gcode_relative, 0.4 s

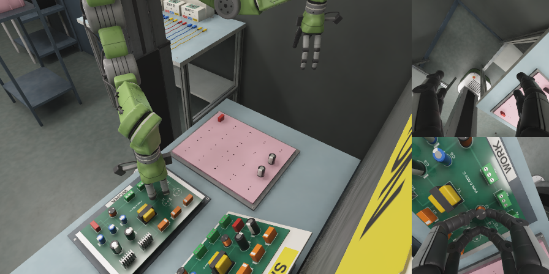R 415 -359 29, 0 0 -100, -88 47 0, 12, tips 18 -13 145, 18 15 145, -18 4 146, -18 -5 146. L 473 294 191, 0 0 -100, 64 -77 0, 126, tips 18 74 147, 18 -74 147, -18 -74 147, -18 74 147. Base. Camera 829 -576 682, -49 50 -71, 73 68 -3

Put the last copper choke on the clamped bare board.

T1 G91 G1 X0.1 Y0.1 Z-4.0 A0.0 B0.0 C0.0 S10.9
T1 M100 (thumb) 0.0 -32.2 19.0
T1 M100 (index) 0.0 44.1 31.0
T1 M100 (middle) 0.0 44.0 37.2
T1 M100 (ring) 0.0 -44.2 37.1
